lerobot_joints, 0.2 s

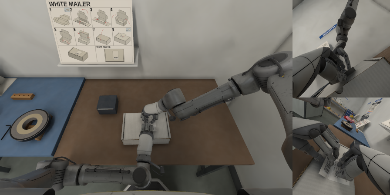R joints 73 43 -115 111 35 -14 37, 479 -17 96, -6 3 -100, 13 99 2, 12, tips 16 35 135, 25 63 135, 7 64 135, -12 65 131. L joints 18 23 -86 116 107 88 -94, 424 -16 107, 82 -5 -57, -57 5 -82, 17, tips 15 -32 135, 24 -65 135, 6 -66 135, -11 -66 131. Torso joints 867. Base. Head 0 52. Camera 130 0 759, 62 0 -78, 0 -100 0
{"right_j1.pos": 72.9, "right_j2.pos": 42.7, "right_j3.pos": -114.5, "right_j4.pos": 111.2, "right_j5.pos": 35.4, "right_j6.pos": -13.5, "right_j7.pos": 36.7, "right_grip.pos": 12, "right_thumb_x.pos": 16.0, "right_thumb_y.pos": 35.5, "right_thumb_z.pos": 134.7, "right_index_x.pos": 24.6, "right_index_y.pos": 63.5, "right_index_z.pos": 135.3, "right_middle_x.pos": 6.6, "right_middle_y.pos": 63.8, "right_middle_z.pos": 135.2, "right_ring_x.pos": -11.7, "right_ring_y.pos": 64.5, "right_ring_z.pos": 131.1, "left_j1.pos": 17.7, "left_j2.pos": 22.8, "left_j3.pos": -85.6, "left_j4.pos": 116.3, "left_j5.pos": 106.7, "left_j6.pos": 88.1, "left_j7.pos": -94.4, "left_grip.pos": 17, "left_thumb_x.pos": 15.4, "left_thumb_y.pos": -32.0, "left_thumb_z.pos": 135.0, "left_index_x.pos": 24.5, "left_index_y.pos": -65.3, "left_index_z.pos": 135.5, "left_middle_x.pos": 6.2, "left_middle_y.pos": -65.7, "left_middle_z.pos": 135.0, "left_ring_x.pos": -11.4, "left_ring_y.pos": -65.9, "left_ring_z.pos": 131.1, "t1.pos": 866.8, "forward.pos": 0.0, "left.pos": 0.0, "turn_left.pos": 0.0, "pan.pos": 0.0, "tilt.pos": 51.5}

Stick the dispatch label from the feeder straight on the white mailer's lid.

{"right_j1.pos": 72.3, "right_j2.pos": 42.6, "right_j3.pos": -114.7, "right_j4.pos": 110.7, "right_j5.pos": 35.2, "right_j6.pos": -13.4, "right_j7.pos": 36.4, "right_grip.pos": 22, "right_thumb_x.pos": 14.5, "right_thumb_y.pos": 27.3, "right_thumb_z.pos": 136.2, "right_index_x.pos": 24.8, "right_index_y.pos": 63.8, "right_index_z.pos": 135.2, "right_middle_x.pos": 6.7, "right_middle_y.pos": 67.2, "right_middle_z.pos": 137.9, "right_ring_x.pos": -11.7, "right_ring_y.pos": 64.5, "right_ring_z.pos": 131.2, "left_j1.pos": 17.0, "left_j2.pos": 22.8, "left_j3.pos": -86.2, "left_j4.pos": 117.2, "left_j5.pos": 105.8, "left_j6.pos": 88.7, "left_j7.pos": -95.0, "left_grip.pos": 15, "left_thumb_x.pos": 15.7, "left_thumb_y.pos": -34.0, "left_thumb_z.pos": 134.1, "left_index_x.pos": 24.4, "left_index_y.pos": -65.4, "left_index_z.pos": 135.5, "left_middle_x.pos": 5.6, "left_middle_y.pos": -65.9, "left_middle_z.pos": 135.5, "left_ring_x.pos": -11.4, "left_ring_y.pos": -65.8, "left_ring_z.pos": 131.1, "t1.pos": 866.4, "forward.pos": -0.1, "left.pos": 0.0, "turn_left.pos": 0.0, "pan.pos": -0.1, "tilt.pos": 51.5}
